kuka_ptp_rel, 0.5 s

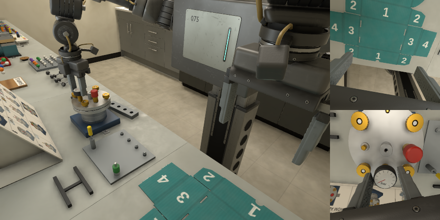R joints 115 38 -116 113 -73 13 145, 489 -280 163, 0 0 -100, -30 96 0, 44. L joints -26 139 40 121 -67 37 157, 424 345 323, 0 0 -100, 0 -100 0, 110. Torso joints 752. Base. Camera 696 438 517, -56 -63 -53, -76 65 3

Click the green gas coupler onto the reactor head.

R: PTP_REL {A1 7.31, A2 -4.68, A3 -1.14, A4 -0.90, A5 0.94, A6 7.53, A7 0.50}
R: GRIP(19.5)
L: PTP_REL {A1 -0.06, A2 0.07, A3 -0.07, A4 -0.29, A5 -0.05, A6 0.10, A7 -0.25}
SET_torso({t1 -0.8})
